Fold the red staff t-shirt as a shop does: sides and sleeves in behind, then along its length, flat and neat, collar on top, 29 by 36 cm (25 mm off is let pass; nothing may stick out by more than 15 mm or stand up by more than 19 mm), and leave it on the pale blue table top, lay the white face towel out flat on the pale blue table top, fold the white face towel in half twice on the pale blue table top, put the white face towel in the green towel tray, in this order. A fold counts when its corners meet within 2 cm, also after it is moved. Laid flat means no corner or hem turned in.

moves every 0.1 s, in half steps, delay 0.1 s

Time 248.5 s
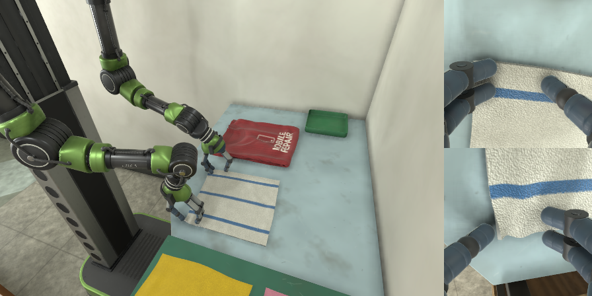C537 R465664376522597491594477477041t500471645i512528646m488529647e386584373 L488664433510599496598490483039t500529645i512473646m488473646e396585482

R496498499 L494498502i500497501
R494498500
L495496504
R494496500
L495496504m500500501
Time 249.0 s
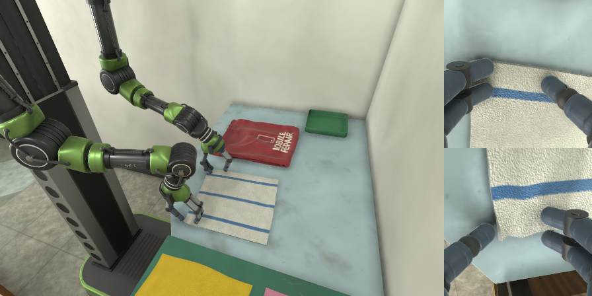C537 R465663376522597491594477477040t500471646i512528646m488528647e385584373 L488663433510599496598490483041t500529645i512471647m488471646e395585483

R494496502 Lm500501500
L494496502i500500501
R496498501 Li500501500
R496496499 L496496501m500501500
R496494499 L497494503i500501499
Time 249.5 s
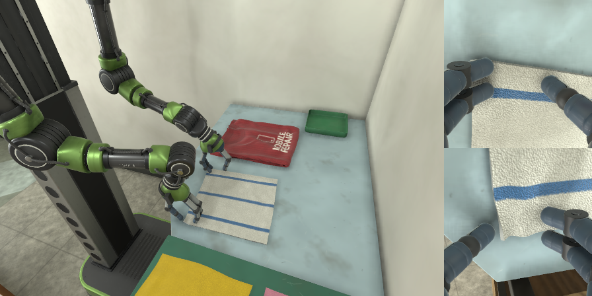C537 R464663376522597491594476477040t500471646i512528646m488528647e385584373 L487663434510599496598490483041t500529645i512471647m488471646e394585483

R496488499 L497490503
R496482499499500498500 L497482503
R494476500 L497474503
R492470500497500497500 L495468504
R492466500 L495466504
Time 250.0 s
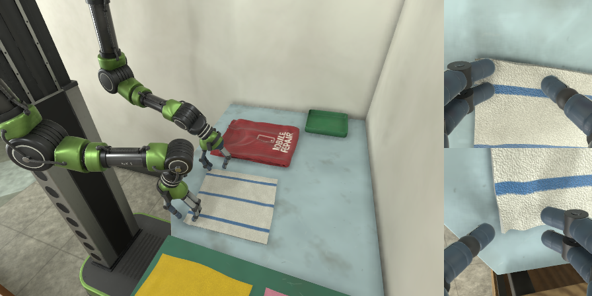C537 R463660376523597491594476477040t500471646i512528646m488528647e383585373 L487660434510599496598490483040t500529645i512472646m488472647e393585484

R492464500499500496500 L495464504
R494466500 L495466504
R494470500499500498500 L495468504
R496474501 L494474502
R496482501499500498500 L496480501
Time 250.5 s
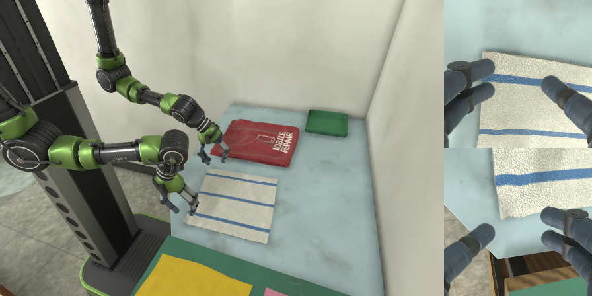C537 R462653376525596490594474477040t500471646i512528646m488528647e380585373 L486653435510599496598490483040t500529645i512472646m488472647e391584485

R496488501
L498494501
hold
hold
R502504499499500498500
R505508496
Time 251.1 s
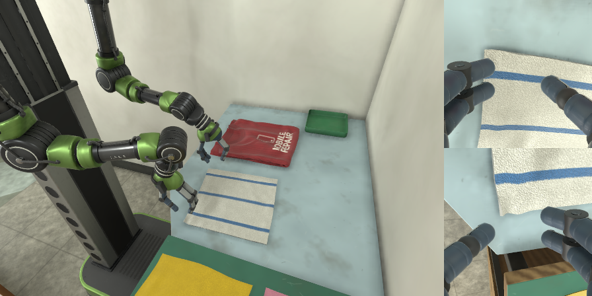C537 R462651376525596490594473478040t500471646i512528646m488528647e379585373 L486651435510599496598490483040t500529645i512472646m488472647e390584485

R513514494499500496500
R517520493499500496500
R521522494496500495500
R521524494496500495500
R519520494498500494500
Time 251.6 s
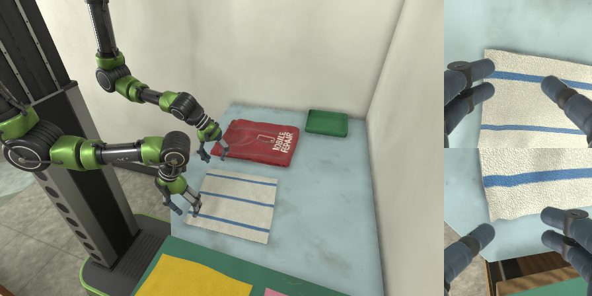C537 R466655374528595489593470478040t500471646i512528646m488528647e381585373 L486651435510599496598490483040t500529645i512472646m488472647e390584485

R513516494499500496500
R505512496499500496500
R501510498
R496512499
R494514500499500498500
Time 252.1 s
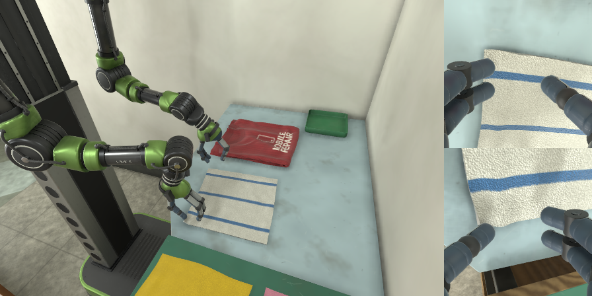C537 R468658374530595488592468478040t500471646i512528646m488528647e382585373 L486651435510599496598490483040t500529645i512472646m488472647e390584485

R494516500
R494516500
R494514500499500498500
R494512500
hold
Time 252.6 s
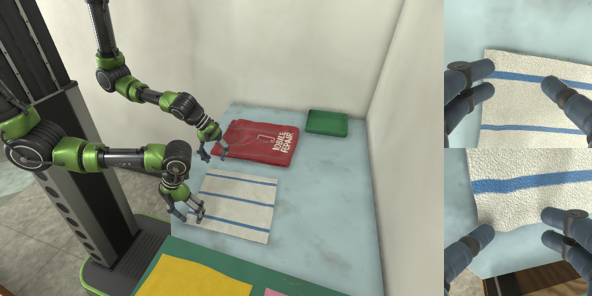C537 R467662373531594487592467478040t500471646i512528646m488528647e382585373 L486651435510599496598490483040t500529645i512472646m488472647e390584485

hold
R498500501
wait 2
R498490501t500496499i500504500m500504500 Lt500504500i500496500m500496500
R500478500500498500500t500495499 L500498500
R508468498498490501500 L507496496
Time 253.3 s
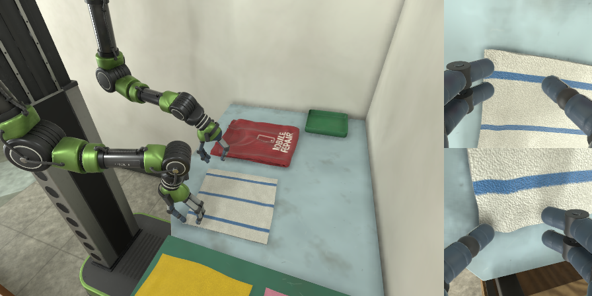C537 R467662373531594487592467478043t500469645i512529646m488529647e381585373 L486651435510599496598490483043t500531645i512470646m488471647e390584485

R519466492494480502500t500498500 L519492492501500502500
R532472488491470505500t500500501 L531488486
R539480484490462507500 L541486483
R545486482488458508500 L545486482501502502500
R545488482488456508500 L547486482501502502500
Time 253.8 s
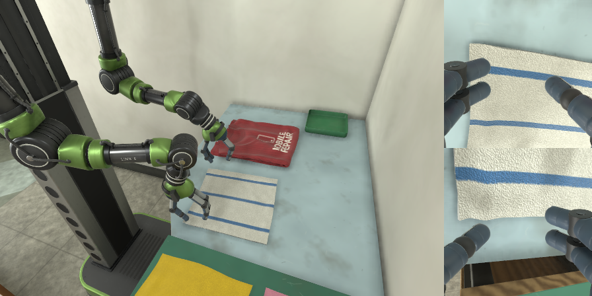C537 R472656371531595489595469497048t500466646i512532646m488532647e386584373 L491650433509600497598491483048t500533645i512468646m488468647e395585482

R545488482486454508500 L547484484
R545488484486454508500 L545484482501500502500
R545488484488454508500 L545484482501500502500
R545490484488456508500 L545484482501500504500
R543490483488456508500 L545484482
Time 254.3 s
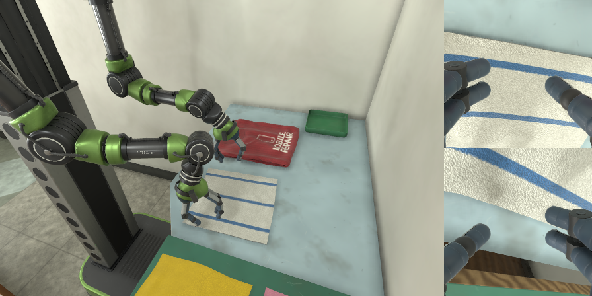C537 R482654368528595490592476531048t500467646i512532646m488532647e397581374 L501647429507600497598493482048t500533645i512468646m488468647e404586477

R543490483488456508500 L543484483502502501500
R540488486488454508500 L539486484502502501500
R536488487490454507500 L537488485
R533488490492454507500 L534488488501500502500
R531488491493454504500 L530490489
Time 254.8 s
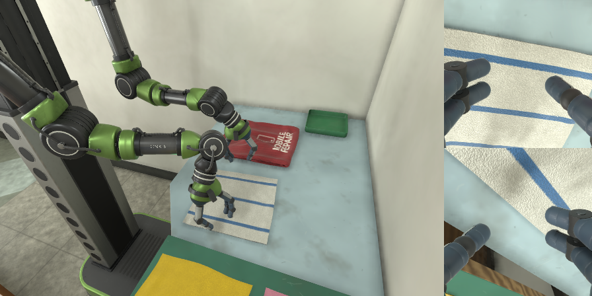C537 R491652365526596491578485561048t500467646i512532646m488532647e405577375 L510644425505600498598494481048t500533645i512468646m488468647e413586472

R529488491493454506500 L528490489
R527488492493454506500 L526492488
R525486492493454506500 L526492488501502502500
R523486493493452504500 L524492491
R521486494493452504500 L522492491
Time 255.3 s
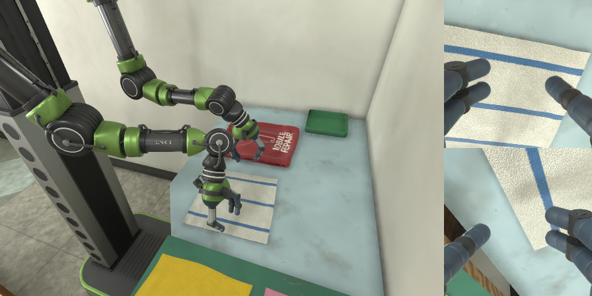C537 R497650363523597495554491584048t500467646i512532646m488532647e409576375 L516643423504600499598496481048t500533645i512468646m488468647e419585468

R523486493495452504500 L520492492
R521486494495454506500 L522492491
R523486493495454506500 L522492491
R521486494495454506500 L522494491501500502500
R521486494495454506500 L520494492
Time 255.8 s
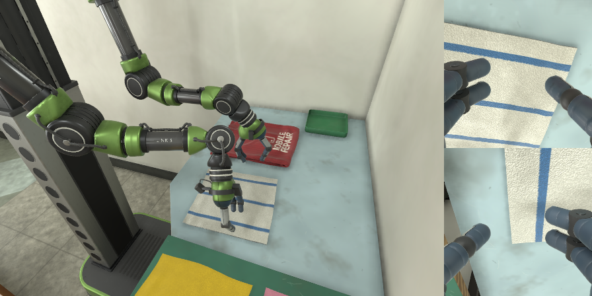C537 R502647362520598499523496597048t500467646i512532646m488532647e410575375 L521641421504600499598496481048t500533645i512468646m488468647e425584466

R521486494495454504500 L520494492
R524486495495454504500 L520492492
R522486496495452504500 L520492492
R522486496495452506500 L520492492
R521486494495454506500 L520492492
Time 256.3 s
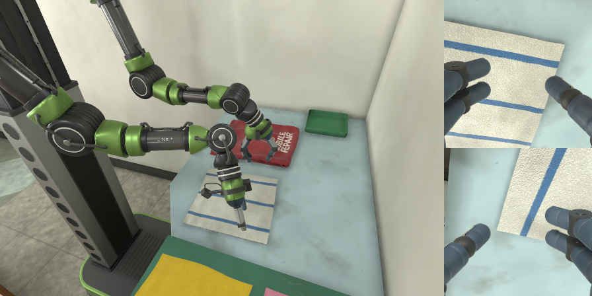C537 R507645360516599502489500599048t500467646i512532646m488532647e411575374 L526640419503600499598497481048t500533645i512468646m488468647e430582463

R521486494495454506500 L520494492501500502500
R522488496495454506500 L520494492
R522488496495454506500 L520494492
R522488496495454506500 L519494492
R522486496495452504500 L520492492500502500500
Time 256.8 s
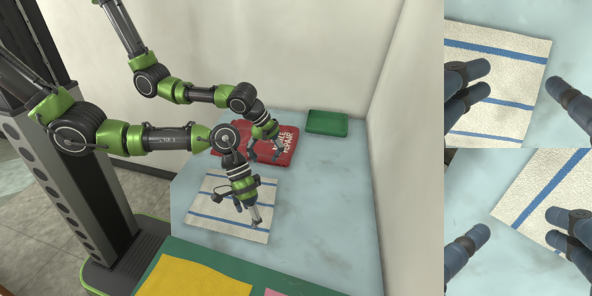C537 R512643359510599503456501590048t500467646i512532646m488532647e413574373 L531640418502600499598498481048t500533645i512468646m488468647e435581461

R522484496495452504500 L520492492
R522486496495452504500 L520492492
R522486496495454506500 L520492492502500501500
R521488494495454506500 L520494492
R521486494495454506500 L520494490
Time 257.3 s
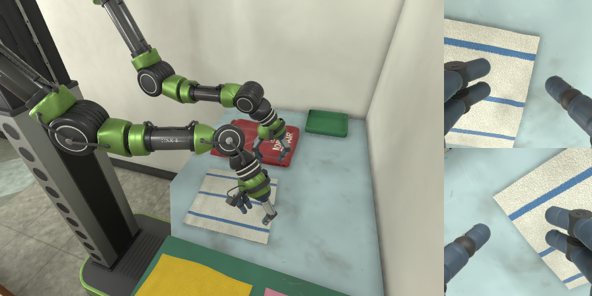C537 R517640358505600502428502570048t500467646i512532646m488532647e415572372 L536638416501600500598499480048t500533645i512468646m488468647e440579459

R521486494495454506500 L520494490
R520486496497458505500 L519492492
R518488497497462505500 L517492493
R512490498497472503500 L511494497
R508492498498480501500 L507496496
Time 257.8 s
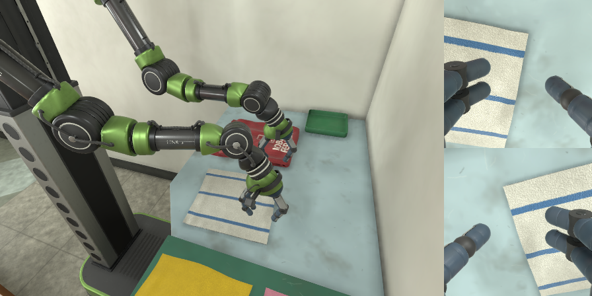C537 R521638357500600501411500545048t500467646i512532646m488532647e419570370 L540637414501600500598500480048t500533645i512468646m488468647e444576456

R502496499
R499496498500494500500
R498498501 L498498501
hold
hold
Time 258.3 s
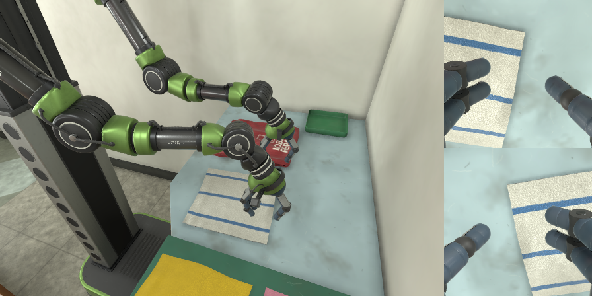C537 R522637357500600500408500538048t500467646i512532646m488532647e420569369 L541637414501600500598499480048t500533645i512468646m488468647e445575456

hold
R498502501 L498502501
R498514501e506512498 L498514501e508512498
R498534501e506530498 L498534499e508530498
R498552501e506546498 L498552499e506546498
R498564499e506550498 L498564499e508552498
R498560499e506550498 L498560501e506552498
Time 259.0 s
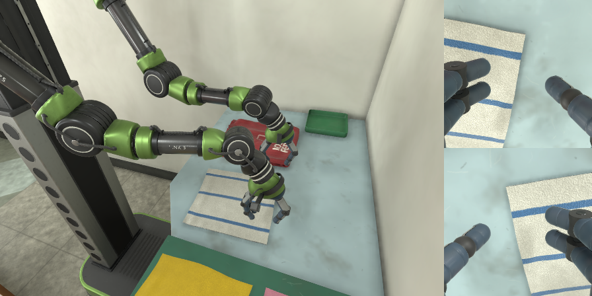C537 R522642357500600500408500538048t500467646i512532646m488532647e421573369 L541642414501600500598499480048t500533645i512468646m488468647e446580456

R496556499e504550499 L496556501e506550498
R496546501e504550499 L498546501e506550498
R496534501e502550499 L496534501e504548499
hold
hold
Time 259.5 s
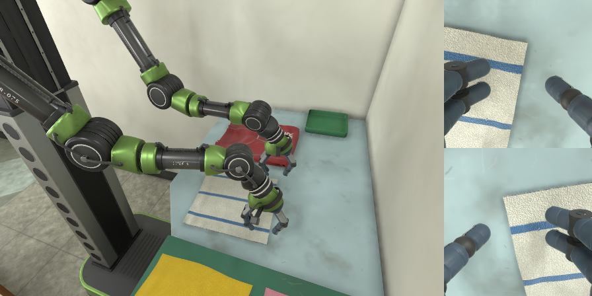C537 R522654357500600500408500538048t500467646i512532646m488532647e420584369 L541654414501600500598499480048t500533645i512468646m488468647e446591456

hold
hold
R498504501 L498504501501502502500
R500510500501500502500 L498510501499504504500
R502518501501498504500 L498518501500504506500
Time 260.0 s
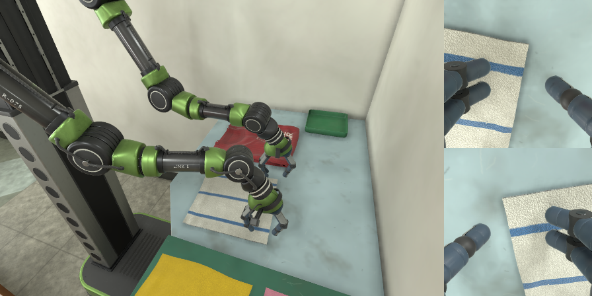C537 R522655357500600500408500538048t500467646i512532646m488532647e420586369 L541655414500600500598500480048t500533645i512468646m488468647e446593456

R502524501502498506500 L498524501500506508500
R502528501504496507500 L498528501502506508500
R502528501504496507500 L498528501502506508500
R502522501504496505500 L496524501502504506500
R499518502502498506500 L498518501501504504500
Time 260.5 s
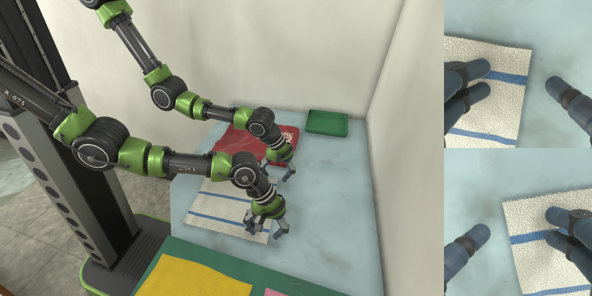C537 R523661357495600502407495536048t500467646i512532646m488532647e425582369 L541661414494600501597506476048t500533645i512468646m488468647e449591455

R499512502 L498512501
R496508501 L498508501501502502500
R498508501 L498508501
R498510501 L498510501
R498512501 L496512501
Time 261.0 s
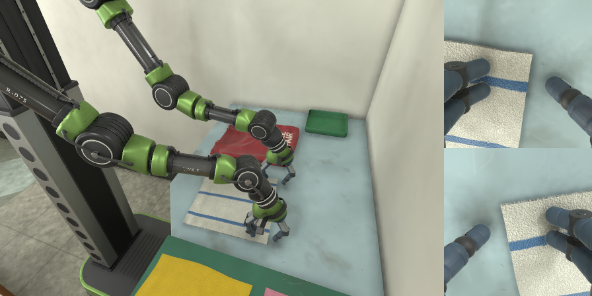C537 R523663358493600502407493536048t500467646i512532646m488532647e428580368 L541663414493600502596508474048t500533645i512468646m488468647e451590454

R496512501 L498512501
R496508501 L498510501
R496510499 L496508501
L496508501
Rt500499500
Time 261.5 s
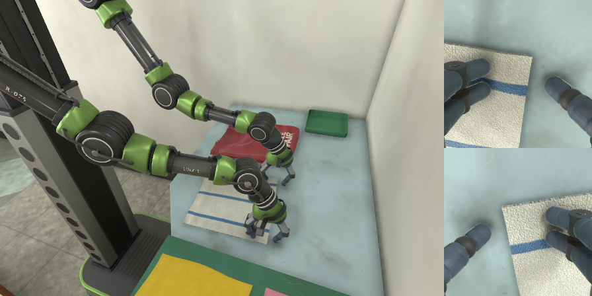C537 R524665358494600502407494536047t500468645i512532646m488532647e429579368 L541665414493600502596507474047t500533645i512468646m488468647e451589454

Lt500501501
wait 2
Rt500504501i500496501m500495500 Lt500496500i500505500m500505500
hold
Ri500495500m500495500 Lt500496500m500505500
Rt500505500i500494500m500495500 Lt500496500i500505500m500505500
R490508503t500505500i500494500m500495500 Lt500496500m500505500
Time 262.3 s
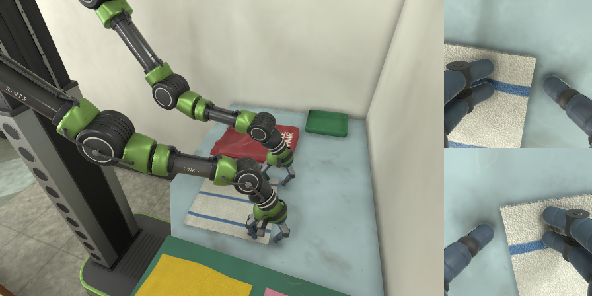C537 R524665357494600502407494536042t500470646i512529647m488528647e430578368 L541665414494600502596506474042t500531645i512471646m488472647e451589454

Rt500505500i500495500m500495500 Lt500501500i500505500m500505500
Rt500505500i500495500m500495500 Li500504500m500505500
Rt500505500i500494500m500495500 Li500504500m500505500
Rt500505500m500495500 Li500504500m500505500
Rt500505500i500495500m500495500 Li500504500m500505500
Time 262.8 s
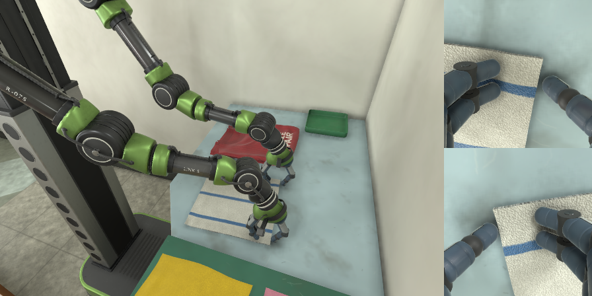C537 R524665358494600502407494536031t500474646i512522647m488522647e430578368 L541665414494600502596507474036t500531645i512477646m488478647e451589454

Rt500505500i500494500m500495500 Lt500501501i500504500m500505500
Rt500505500m500495500 Li500504500m500505500
Rt500505500i500494500m500494500 Li500504501m500505500
Rt500505500i500494500m500494500 Li500504501m500505500
Rt500505500m500494500 Li500505500m500505500
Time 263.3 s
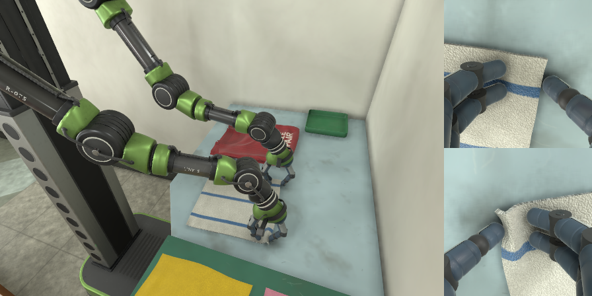C537 R524665358494600502407493536019t500480646i512515647m488516647e430578368 L541665414493600502596507474031t500531645i512482646m488484647e451589454

Rt500505500i500494500m500494500 Li500506500m500506500
Rt500505500i500495500m500494500 Li500506500m500506500
Rt500505500i500495500m500494500 Li500505500m500506500
Rt500505500i500495500m500494500 Li500506500m500506500
Rt500506500i500499500m500494500 Li500506500m500506500
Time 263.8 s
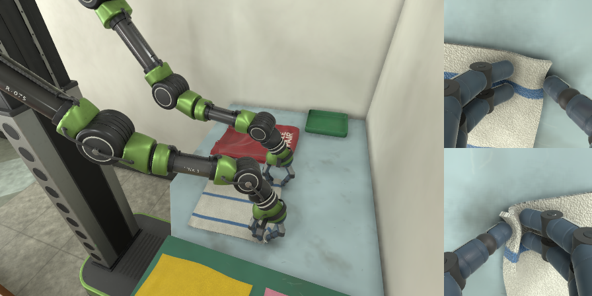C537 R523665358493600503407493536006t500487646i512510647m488509647e430578368 L541665414493600502596507474025t500531645i512488647m488490647e451589454

Rt500506499m500498499 Li500505500m500506500
Rt500503499i500497499m500496499 Li500506500m500506500
Rt500515493i500486495m500486494 Li500505500
Rt500526484i500477489m500476488 Li500505500
Rt500533477i500470483m500470483 Lt500493498i500504497m500506497
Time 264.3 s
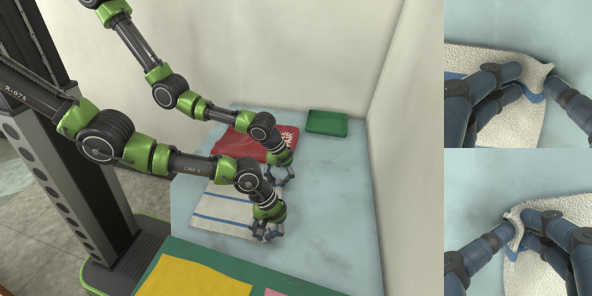C537 R524665358493600503407493536002t500490646i512510647m488508648e430578368 L541665414493600502596507474017t500531646i512496647m488498647e451589454

Lt500478493i500513492m500515491
Lt500467486i500521486m500523485
Lt500469486i500521488m500522486
hold
Lt500475488m500519488
